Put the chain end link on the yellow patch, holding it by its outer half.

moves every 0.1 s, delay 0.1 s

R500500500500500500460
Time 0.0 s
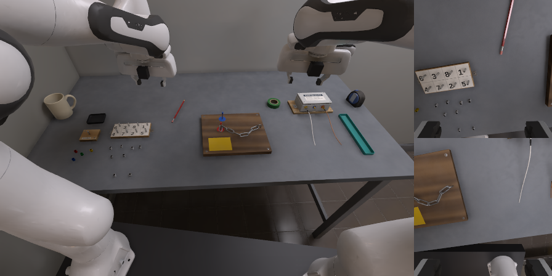C547 R582596400500600500599500487080e594528281 L450611421500600500599500487080e421528308

R497502500500500500460
R491505501500500500460
R481510501500501500500
R470516502500502500467
R461521502500502500500
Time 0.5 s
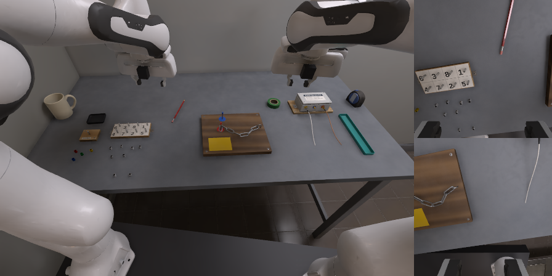C547 R576600400500600500599500486040e594528282 L450611421500600500599500487080e421528308

R456524503500502500500
R455525503500502500500
R454525503500502500500
R454526503501502500500
R454525503501502500500
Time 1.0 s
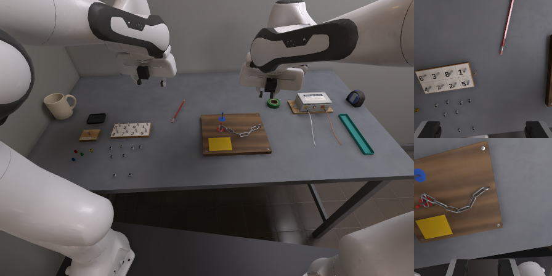C547 R549614402501600500598499481028e589530294 L450611421500600500599500487080e421528308

R454525503500502501500
R454527503500502501500
R456529503501502500500
R458531503501502500500
R464533502
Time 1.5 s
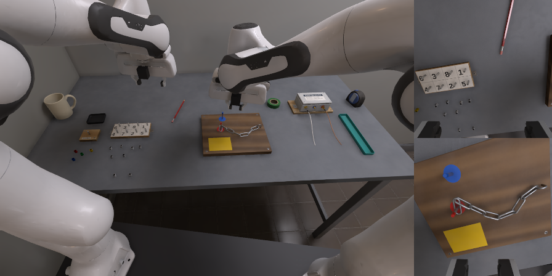C547 R526628404501600500597499477028e584535306 L450611421500600500599500487080e421528308

R473536502500501501500
R482530502
R490521501501501501500
R496510501
hold
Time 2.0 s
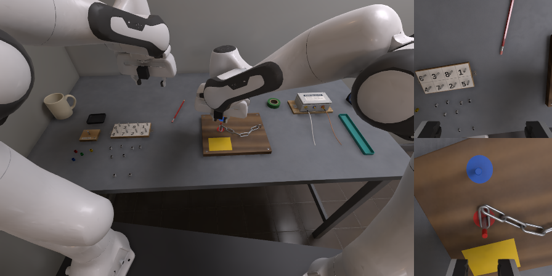C547 R515643405500600500597500474028e578542317 L450611421500600500599500487080e421528308

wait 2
R500500500
hold
R500504500
R501509499500501500500
R502517499
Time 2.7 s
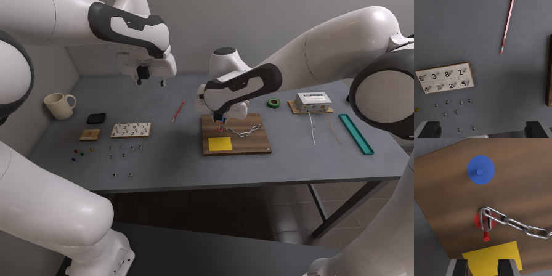C547 R515645405500600500597500474028e578542317 L450611421500600500599500487080e421528308

R502524499500502500500
R501525499
R500519500
R500513500
R500510500
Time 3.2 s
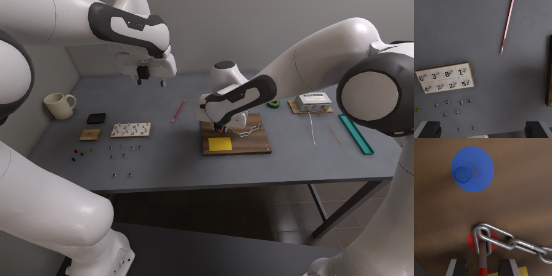C547 R515656405500600500596500472028e577545321 L450611421500600500599500487080e421528308

R501506501
R502502504
R502500505
hold
hold
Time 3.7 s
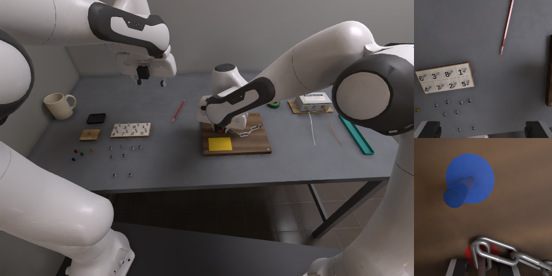C547 R516658406500600500596500472028e576547323 L450611421500600500599500487080e421528308

R500500500500500500472
hold
hold
hold
hold
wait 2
